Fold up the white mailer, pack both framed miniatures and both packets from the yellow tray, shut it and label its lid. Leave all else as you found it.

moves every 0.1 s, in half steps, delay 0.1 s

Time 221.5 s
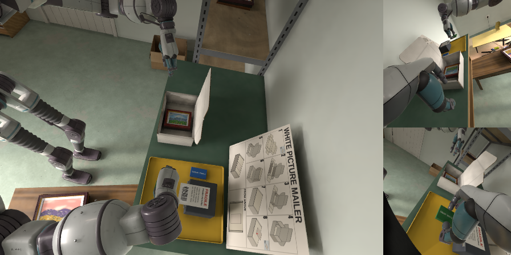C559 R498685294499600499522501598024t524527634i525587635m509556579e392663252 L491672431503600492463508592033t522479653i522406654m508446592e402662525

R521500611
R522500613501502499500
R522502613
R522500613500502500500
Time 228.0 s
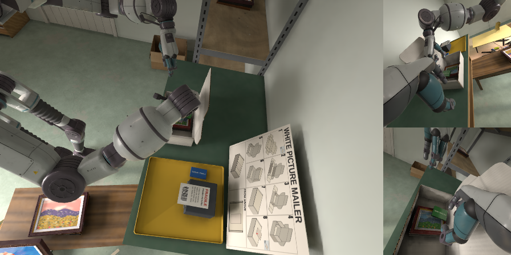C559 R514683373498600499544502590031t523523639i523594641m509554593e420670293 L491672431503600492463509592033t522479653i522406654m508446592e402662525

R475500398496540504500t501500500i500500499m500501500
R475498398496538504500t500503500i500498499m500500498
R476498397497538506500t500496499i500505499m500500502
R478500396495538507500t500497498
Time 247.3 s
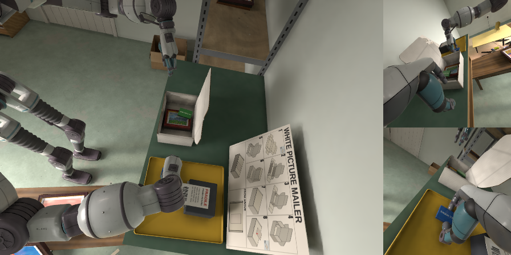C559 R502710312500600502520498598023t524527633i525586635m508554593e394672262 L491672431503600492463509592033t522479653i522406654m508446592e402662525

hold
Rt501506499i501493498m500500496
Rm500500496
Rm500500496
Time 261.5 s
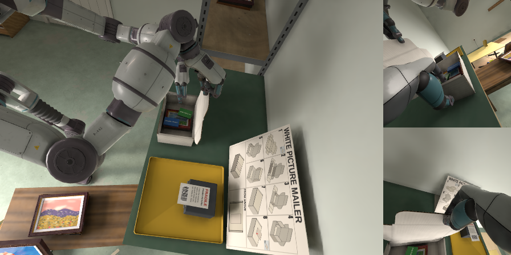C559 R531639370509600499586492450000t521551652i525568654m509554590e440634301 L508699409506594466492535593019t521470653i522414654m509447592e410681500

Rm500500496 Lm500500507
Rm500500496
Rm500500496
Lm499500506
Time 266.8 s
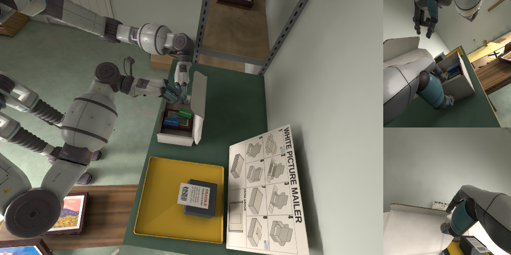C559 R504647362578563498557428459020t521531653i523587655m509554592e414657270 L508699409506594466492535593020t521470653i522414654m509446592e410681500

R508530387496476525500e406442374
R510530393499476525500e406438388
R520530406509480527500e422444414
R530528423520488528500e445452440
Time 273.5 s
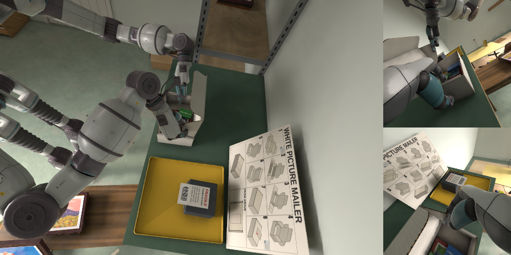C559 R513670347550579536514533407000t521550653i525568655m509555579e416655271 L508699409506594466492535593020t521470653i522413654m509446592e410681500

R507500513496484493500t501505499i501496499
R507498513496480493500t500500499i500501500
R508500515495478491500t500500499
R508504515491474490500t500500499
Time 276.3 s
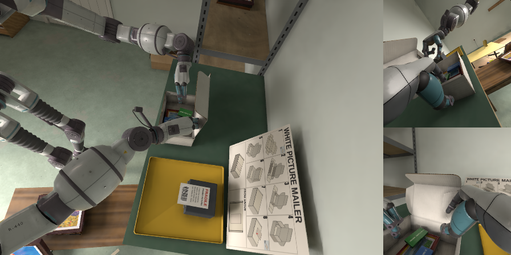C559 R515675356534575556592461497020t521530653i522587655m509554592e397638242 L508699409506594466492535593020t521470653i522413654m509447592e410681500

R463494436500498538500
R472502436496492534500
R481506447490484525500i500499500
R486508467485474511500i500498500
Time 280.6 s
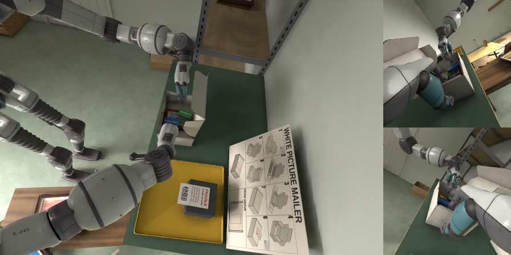C559 R499698350511594534524465591021t521530653i522586655m509555588e403634245 L508698410505594466492535593020t521470653i522413654m509447594e410681500

Rm500500505 L504430499498498504500m499501504
L508408506499492501500m500499498
Rm500499507 L513424523498480504500m500498495
Rm500499508 L520446539495470507500m500498495
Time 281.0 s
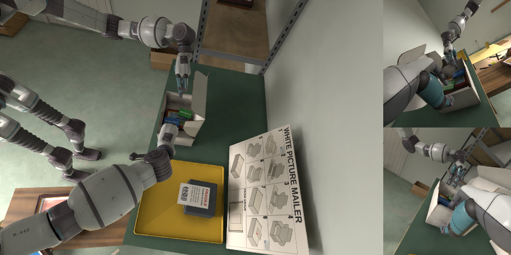C559 R499698350511594533523465591022t521530653i522586655m508557587e402634244 L508684411505594466488535593019t521470653i522413654m508447597e413677502

L522462548494464508500m500499497
Rm500498509 L522466548493462507500
Rm500498509 L522468548493462507500
Rm500498509 L522472545494462508500
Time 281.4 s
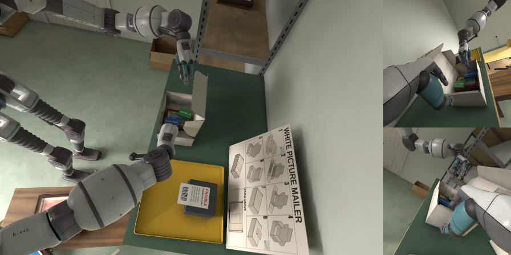C559 R499698350511594533523465591021t521530653i522586655m509556589e402634244 L511675420509593464463537585020t521470653i522414654m508446593e409674509

Rm500498510 L525474539494462508500
Rm500498510 L527480535494462511500
Rm499498511 L530484527492464515500
Rm499499511 L532488520491466517500
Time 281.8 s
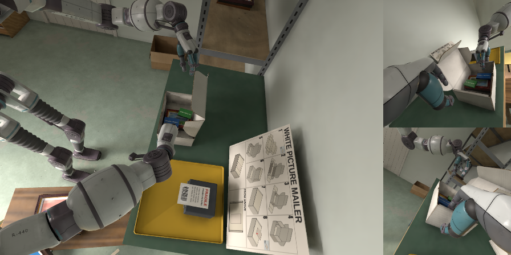C559 R499698350512593533523465591020t521530653i522586655m509553592e402634244 L516668429512592462437537568020t521470653i522414654m509446593e404672516

L533492513491468519500
R503544500 L535496509489470521500
L537498504488472522500
Rm500500508 L535504503488472525500
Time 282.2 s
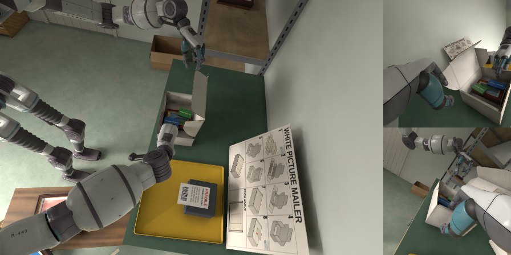C559 R499698350512593534523464590020t521530653i522586655m508552593e402634244 L521665431509590458421532552020t521470653i522414654m509446593e405671515

L535504500488472525500
Rm500501508 L536504497486472523500
L537508496488472525500
Rm500501507 L537508496486472526500
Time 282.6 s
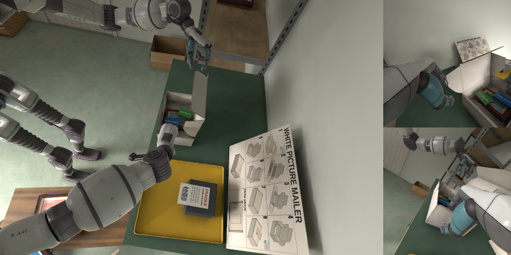C559 R499698350512593534523464590020t521530653i522586655m509552593e402634244 L526665431502587450408521533020t521470653i522414654m509446593e409671512

L537506496488474525500
L536508497488474525500
L536506497486474523500
Rm499501507 L536506494485472525500
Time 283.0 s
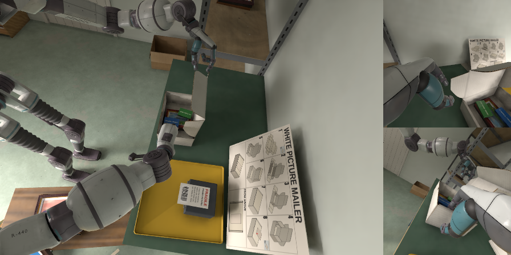C559 R499698350512593534523464591020t521530653i522586655m509553592e402634244 L532665430497581442401506513020t521470653i522414654m509446593e413672508

L536508494486472526500
L534508496488474525500
L534506496488474525500
L533508497489474524500
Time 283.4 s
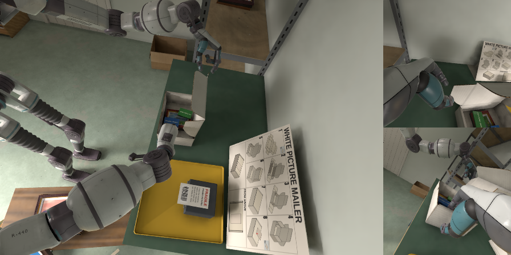C559 R499698350512593534523464590020t521530653i522586655m508553592e402634244 L537665428495574433401489495020t521470653i522414654m509446593e418672503

L524506497492484515500
L514508498
Rm500501507
hold
hold
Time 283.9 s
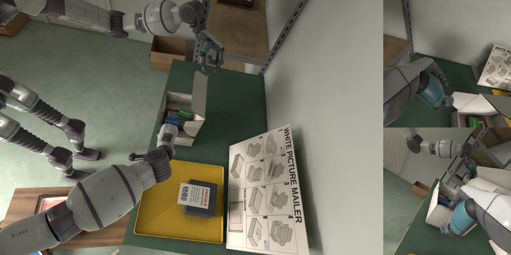C559 R499698350512593534523464590020t521530653i522586655m508554592e402634244 L540665428495570429403480486020t521470653i522414654m509446593e420671500

Rm500500508
L510508499
L513510499
Rm500500508 L513512499
hold
L509508498
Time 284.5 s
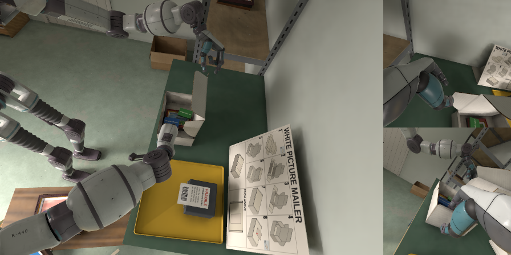C559 R499698350512593534523464590020t521530653i522586655m509554591e402634244 L541665428495570429403480486020t521470653i522414654m509446593e421671499

hold
Rm500500509
L504510496t500498500i500501500
L497522479500498503500t500496500i500504500
L490534463501496501500t500496500
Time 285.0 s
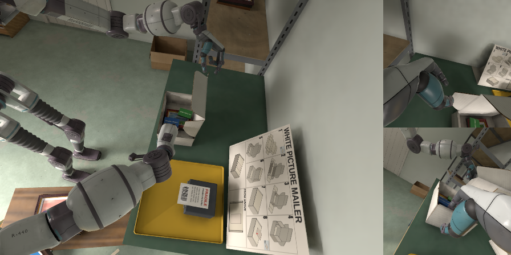C559 R499698350512593534523464591020t521530653i522586655m509554592e402634244 L541666428495570429403480486020t521470653i522414654m509446593e421672499

Rm499500509 L486542456500496500500t500496500i501504500
L489536461500496500500t500497500i501504500
L495526477t499497500
Lt500497500i500503500
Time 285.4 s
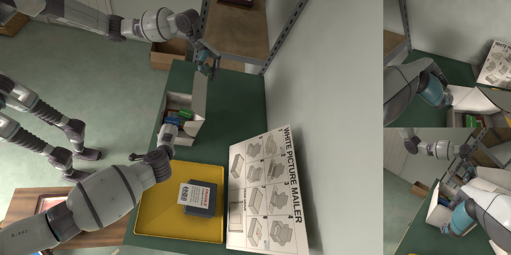C559 R499698350512593534523464590020t521530653i522586655m509554592e402634244 L537672420497570429404479484012t522465653i523418655m509446593e418676497

Lt500497500i500503500
Rm500500508 L508506500t500496500i500503500
Li500504500
Lt500496500i500504500
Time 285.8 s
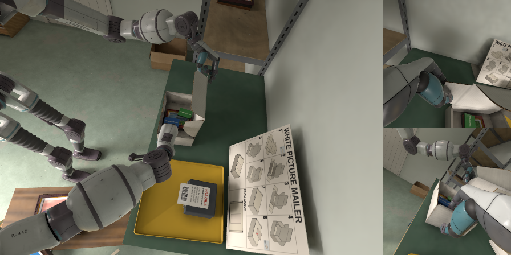C559 R499698350512593534523464590020t521530653i522586655m509554592e402634244 L537672419497570429404480483006t522460653i524423655m509446593e418677497

Rm500499508 Lt500496500i500504500
Lt500496500i501504500
Lt500496500i501504500
Lt500496500i501504500
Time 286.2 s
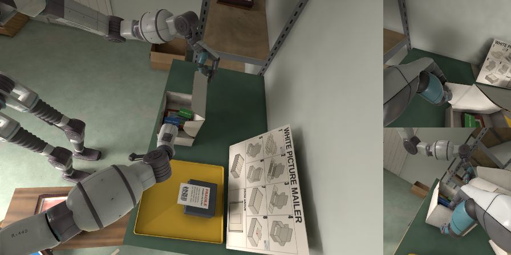C559 R499698350512593534523464590020t521530653i522586655m509553592e402634244 L537672419497570429404479483000t522457653i524427655m509446593e418677497

Lt500501500i500504500
Rm499500508 Li500504500
Li500504500
Lt500497499i500502499
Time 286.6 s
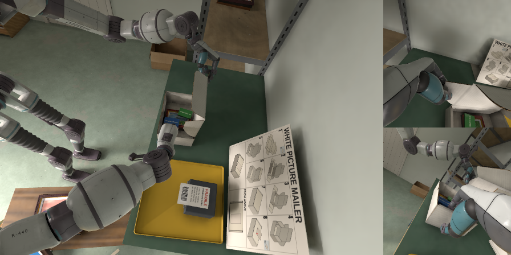C559 R499698350512593534523464591020t521530653i522586655m509553592e402634244 L537672419497570429404480483000t522456653i525432655m508446593e418677497

Lt502481495i503515494m500500497
Lt503468487i505527486m500501496
Rm500500507 Lt505463483i507533482m500501496
Lt505466484m500500496
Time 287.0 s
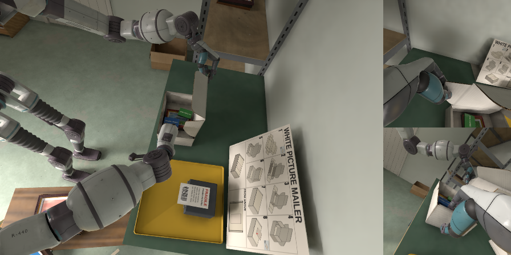C559 R499698350512593534523464590020t521530653i522586655m508553592e402634244 L537672419497570429404479483000t521452653i526435654m509446591e418677497

Lm500500496
Lm500500496
Lm500500496
Lm500500496
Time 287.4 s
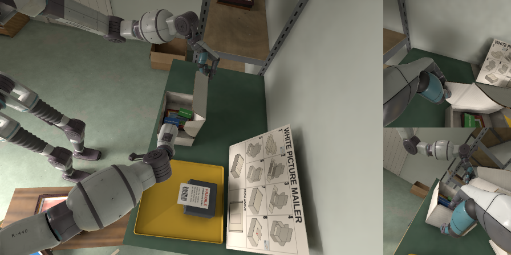C559 R499698350512593534523464591020t521530653i522586655m508553592e402634244 L537672419497570429404479483000t521451652i525435654m509446586e418677497

Rm500501507
L506508500500494500500t505470486i506529485m500500497
L496508501503482497500t505474489i505525488m500499497
L484506501503470494500t504477491i504522490
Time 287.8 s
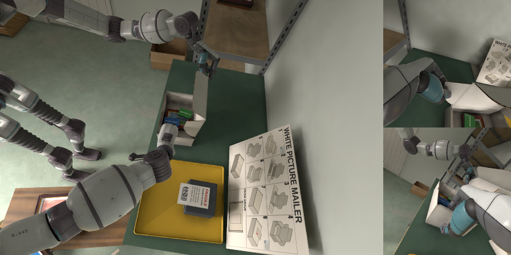C559 R499698350512593534523464591020t521530653i522586655m509554592e402634244 L537672419498570429404480482000t521451652i525435654m509446582e417677497

L480506499505466493500t504479492i504520491m500498498e464524508
L480508499505464493500t503481493i503519492e467526503
Rm500500507 L482508498505464493500t503482493i503518492
L480510496503464494500t504482494i503517493
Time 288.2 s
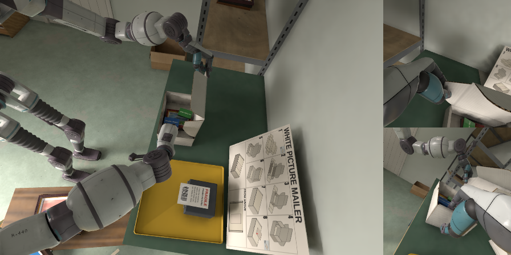C559 R499698350512593534523464591020t521530653i522586655m509554592e402634244 L533672419517572433409485461000t521452652i525435654m509444579e411682498

L478510496504464496500t504483494
L473512495506464500500i503516493
L472512490510468508500
Rm499499508 L477510486512470516500t503483494
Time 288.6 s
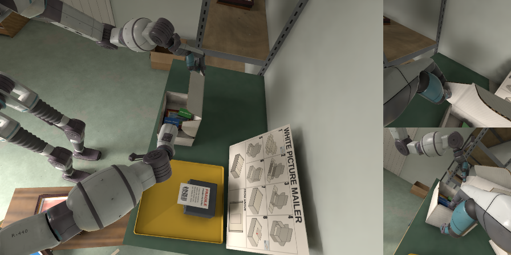C559 R499698350512593534523464590020t521530653i522586655m509554592e402634244 L528672419536572441422490439000t521452653i525435654m509444578e406688494

L480508481512472522500
L483506475506472524500i503516494
L487504468500472524500
L493502463496470522500e546494431
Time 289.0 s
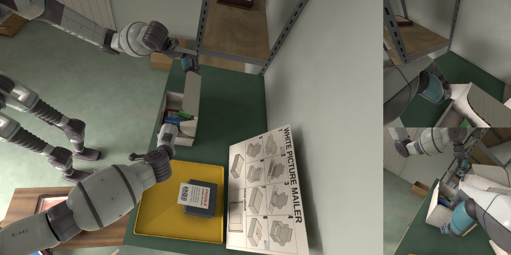C559 R499698350512593534523464591020t521530653i522586655m508553592e402634244 L522672417539579453437486423000t521452652i525434654m509444578e412689485

L497502462491470519500e538498432
L502502463487470515500
Rm500500508 L504506466484470512500t502485494
L507506472485474508500
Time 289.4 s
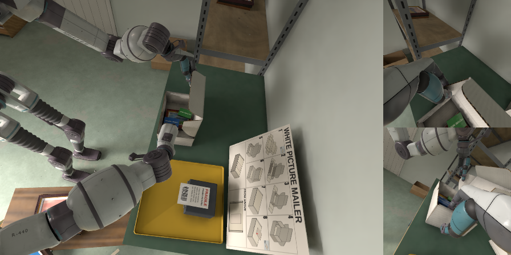C559 R499698350512593534523464590020t521530653i522586655m508553592e402634244 L520671412540581456458474413000t523452653i526434655m509444578e419689472

L508508479491486505500
hold
hold
L508506488501510499500t502485495i502515494
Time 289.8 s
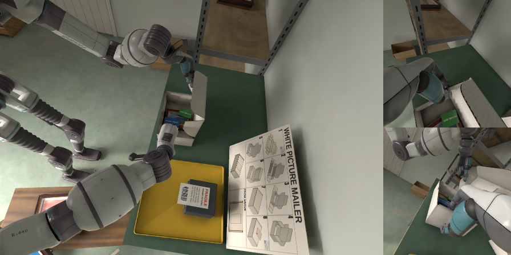C559 R499698350512593534523464591020t521530653i522586655m508553592e402634244 L520670409544579457470467410000t523453653i526434655m509444578e420691464

L506502483503518494500t501493498i501507498
L505500482503522492500t499500500i500501500
Rm500501509 L505502482503522492500t499501500i500500499
L505506482505526490500i500502499
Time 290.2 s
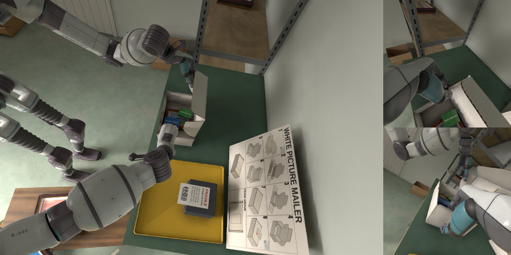C559 R499698350512593534523464590020t521530653i522586655m508553592e402634244 L520669408543579456462471412000t523453653i526431656m509444578e420690467

L504508480506532486500t500501500i500502499e480502543
L502510482506536483500t500501500e475500553
L502512482508536482500t499504499i500499498m500501502
L504510483508534482500t498508499i499495498m500501507
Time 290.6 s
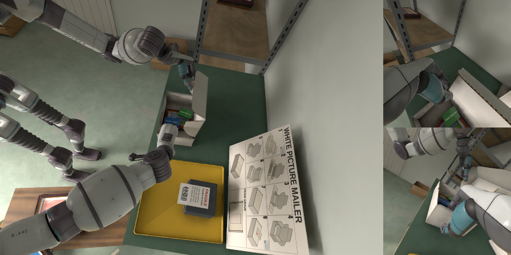C559 R499698350512593534523464590020t521530653i522586655m509554592e402634244 L519669405541577451443480420003t524458654i525425656m509444578e416690475

L505512482509534483500t497512499i498491497m500500506
L505514485508534485500t497515499i498490497m500503507
Rm499500508 L506516489506534483500t499507500i498491498m500502506
L506518492506534483500t500500501e471490557
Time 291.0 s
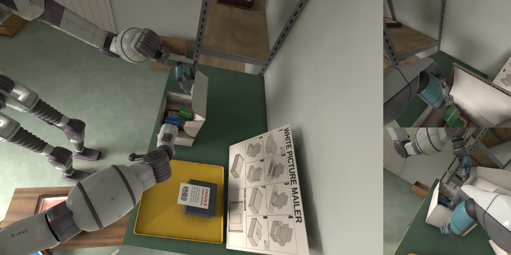C559 R499698350512593534523464590020t521530653i522586655m509554592e402634244 L518670402538576447424493435020t521470653i523415653m509445585e412690484

L507518493508534482500m500499505
L509514492508534482500i500500501
L508516490508534485500i499502502
L509516492509534483500i500504502m500499501
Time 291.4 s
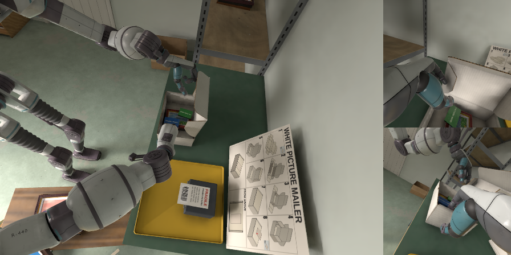C559 R499698350512593534523464590020t521530653i522586655m508554592e402634244 L518672400534575443410509457023t521470654i522409653m509446592e406687496

L513516493508534482500i500504501
Rm500500507 L516516496507532480500i500503500
L517516495507532480500i500502500
L517518495508532479500
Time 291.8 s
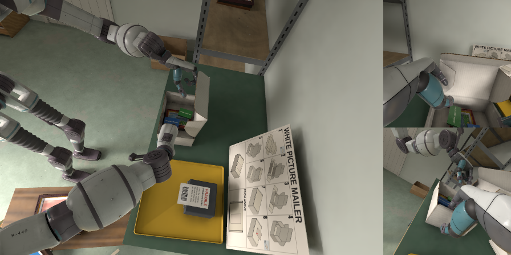C559 R499698350512593534523464590020t521530653i522586655m508554592e402634244 L519674399531575441405522477020t521470654i522413655m509446593e404684503

L519516494508532479500e501464543
L523518493507530478500e507464537
L527518491507528478500e510466529
Rm500500507 L526518493505522482500e511472517
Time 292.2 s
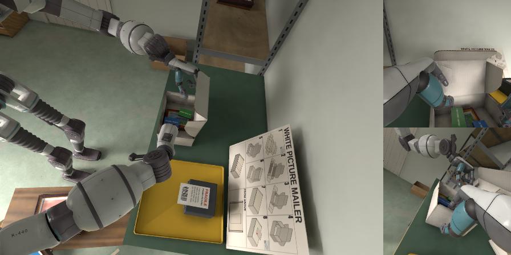C559 R499698350512593534523464590020t521530653i522586655m508554592e402634244 L521676397530574439407537500019t521470654i523415654m509446593e404677510

L521512497503516486500i499498501e509474516
L505506509501508501500e506470524
L489500524501502516500i499496501
L475492544504500529500i499497500
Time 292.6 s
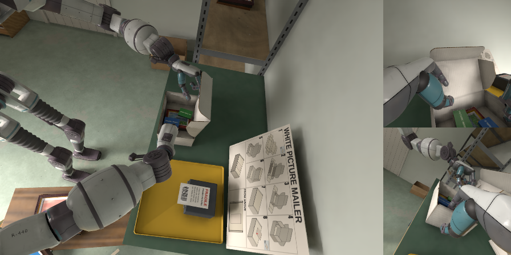C559 R499698350512593534523464590020t521530653i522586655m509554592e402634244 L523677397529573438412545512019t521470654i522415655m509446593e406671514

L469492558506500536500
L480496573507500540500
L492506575505500538500
L502506552503502527500
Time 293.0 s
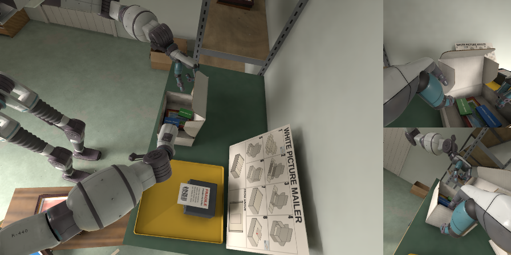C559 R499698350512593534523464590020t521530653i522586655m509554592e402634244 L516675408513579440404526513021t521470654i522413655m509445593e405659525

Li500501500
L507506502
hold
hold
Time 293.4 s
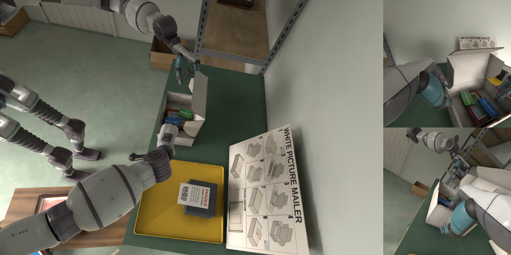C559 R499698350512593534523464590020t521530653i522586655m509554592e402634244 L515675415504581441402515514020t521470654i522413655m509445593e405654528

hold
R504506502 L493498501507488496500
R504468502e507470496 L477490502513474491500
R504434504501506507500e505454490 L469482501516468485500
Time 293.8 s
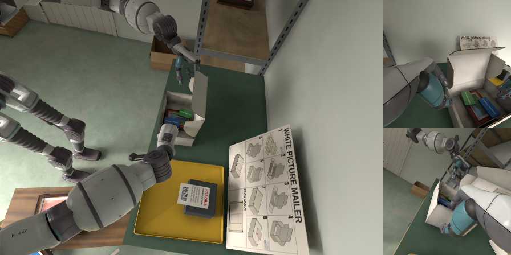C559 R499697350511594533524465591020t521530653i522586655m509553594e402634244 L515675415506582443402515512020t521470654i522413655m509445593e405654529

R500414503501512504500m500500499e495446483 L467478503515468484500
R492434500504522504500m500501495e483454475 L469480501512466489500
R490460498505532506500m500501495 L475484499506464495500
R493478495508538506500 L486486494500462500500
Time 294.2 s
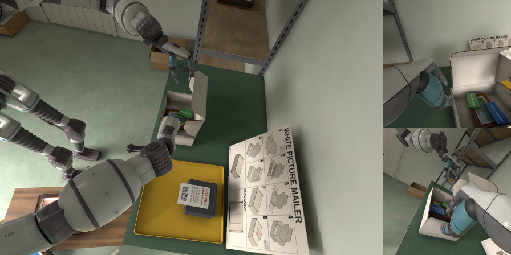C559 R499683351511594534532465588020t521530653i522586655m508554597e401624241 L510671416525585454403524491020t521470654i522413655m509445593e401658528

R496482496508538506500 L493488493494462503500
R496488496508536506500m500500499 L496490493491466505500e523532460
R494488497507534505500 L499492496491470505500
R494488497504528504500 L502492496493474507500
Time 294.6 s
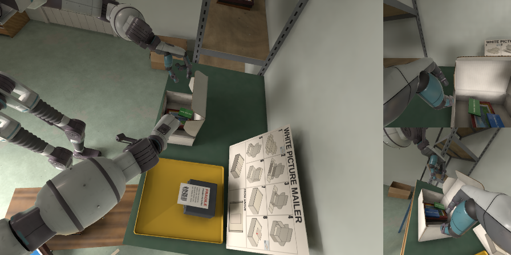C559 R498679349517592536558462572021t521530653i522586655m509555593e396610235 L508667415536584459409521464020t521470654i522413655m509445593e405666520

R496490498503522503500e507426502 L500496494493478507500
R496494498503518503500e499468499 L503496494494482505500
R496498501503518503500 L503498494494484505500
R496494498504520504500 L503496494493484504500
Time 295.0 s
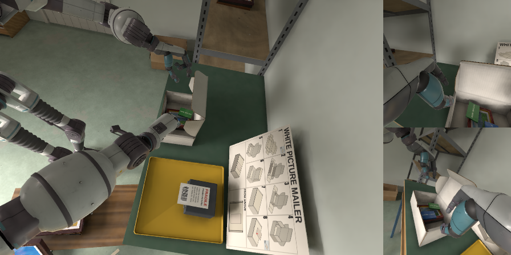C559 R497676350520591535569461562021t521530653i522586655m509555593e396603234 L509666415539583460415515450020t521470654i522413655m509445593e409670513

R496492498506526503500e470572485 L503496494490478507500
R496486496507534505500 L505494493487474509500
R496484498510538505500 L506490492484470509500
R497484497510538505500 L508492490483468511500
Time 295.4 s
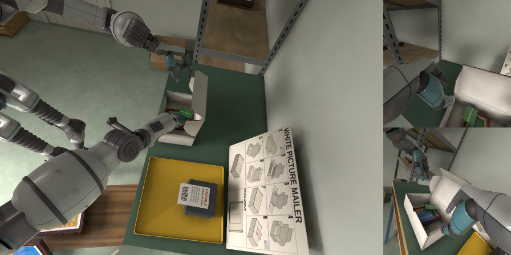C559 R496674349523591535579461548021t521530653i522586655m509555593e391613232 L509665414541582459422508438020t521470654i522413655m509445593e411673508

R499486499510538505500e484570504 L508492490483468511500e532518441
R500486500511538506500e491558508 L508490490484468512500e534514442
R500490500512538508500e500548511 L506492492485468511500e531514439
R503488500512538508500e507536513 L506490492485466511500e530514438
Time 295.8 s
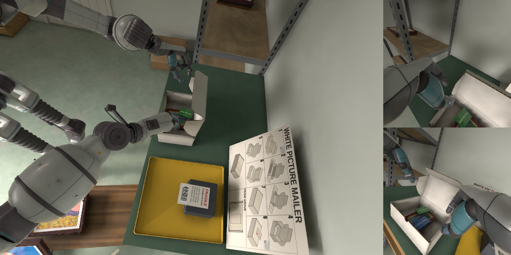C559 R496670349529589535591463519021t521530653i522586655m509555593e388628233 L511662412544579458439492421020t521470654i522413655m509445593e418678493

R504492499512538508500e512532516 L506492492483466511500e528512436
R506492500512538508500 L506490489483468511500e532500449
R506492500512536508500 L508490488483468511500e551440508
R507492502514536509500 L508490490485470511500e564388555
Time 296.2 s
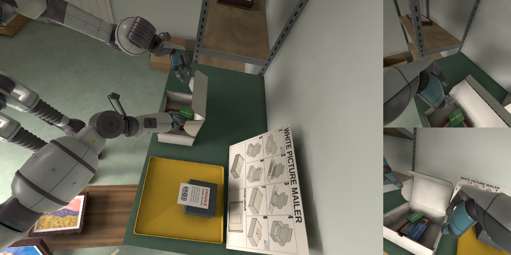C559 R497668348533587535594467494021t521530653i522586655m509555593e389633235 L512660410548577459457479412020t521470654i522413655m509445593e423680485

R508492503515536508500 L506492503491480508500e544404554
R508496503515534508500 Le516460523
R507496502517534509500
R508492500517536509500
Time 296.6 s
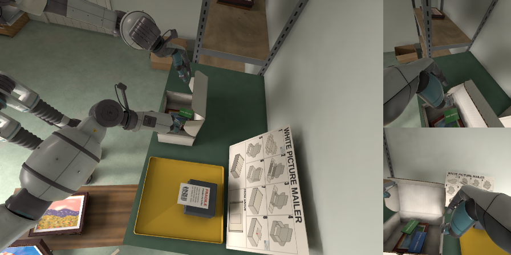C559 R499666349537585537591474468021t521530653i522586655m509555593e393637239 L513659409550577460472471408020t521470654i522413655m509445593e431664492

R508494500515536511500
R510494502514534509500
R510494502514534509500e534514534
R510494502517534509500e534512534
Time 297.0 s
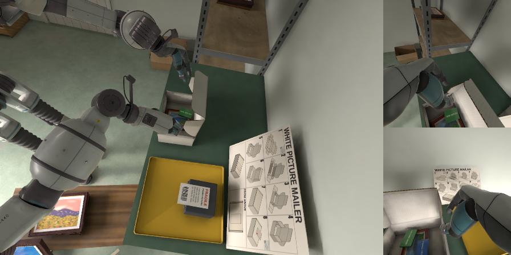C559 R501663348542583538581485444021t521530653i522586655m509555593e399642245 L513659409550577460471471409020t521470654i522413655m509445593e431664493

R508492503517534509500
R508494503515534511500e537512537
R510492502515536511500e540498534
R510492502515536511500e538496536
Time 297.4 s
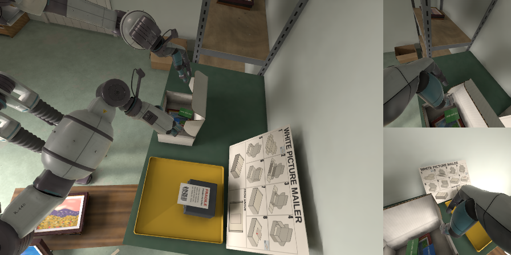C559 R503662348546580537566497425021t521530653i522586655m509555593e405645252 L513659409550577460471471409020t521470654i522413655m509445593e431664493

R508492503515534511500e535504538
R508494503515534511500e532512541
R508494503515534511500e532514544
R511492503517534509500e531512542 L500500500
